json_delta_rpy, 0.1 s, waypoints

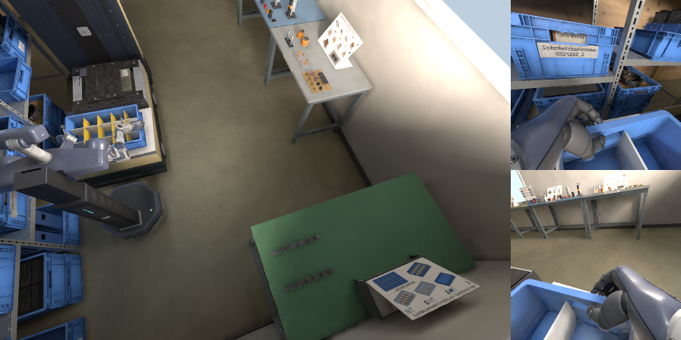R 651 -288 594, 68 0 -73, 0 -100 0, 17, tips 14 31 124, 20 62 125, 2 62 125, -12 57 121, -28 59 109. L 652 297 594, 69 0 -73, 0 -100 0, 17, tips 16 -31 124, 23 -62 125, 4 -62 126, -12 -57 122, -28 -58 108. Base. Camera -745 -803 2326, 35 -19 -92, -30 -95 8

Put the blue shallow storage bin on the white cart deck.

{"right": {"position": {"x": -1.4, "y": -0.1, "z": -0.5}, "rotation": {"roll": -0.2, "pitch": 0.3, "yaw": 0.0}, "grip": 0.38, "thumb": {"thumb_x": 1.0, "thumb_y": -9.4, "thumb_z": 0.2}, "index": {"index_x": 0.5, "index_y": 10.4, "index_z": -0.4}, "middle": {"middle_x": 1.5, "middle_y": 10.9, "middle_z": -0.4}, "ring": {"ring_x": 0.0, "ring_y": 11.0, "ring_z": 0.1}, "little": {"little_x": 0.0, "little_y": 11.8, "little_z": 0.0}}, "left": {"position": {"x": -1.5, "y": 0.1, "z": -1.2}, "rotation": {"roll": 0.5, "pitch": 0.3, "yaw": 0.1}, "grip": 0.37, "thumb": {"thumb_x": -0.2, "thumb_y": 9.4, "thumb_z": 0.2}, "index": {"index_x": -1.5, "index_y": -10.4, "index_z": 0.2}, "middle": {"middle_x": 0.0, "middle_y": -10.3, "middle_z": -0.8}, "ring": {"ring_x": 0.0, "ring_y": -16.0, "ring_z": 0.1}, "little": {"little_x": 0.0, "little_y": -13.9, "little_z": 1.0}}, "base": {"forward": 0.4, "left": 0.4, "turn_left": 0.0}}
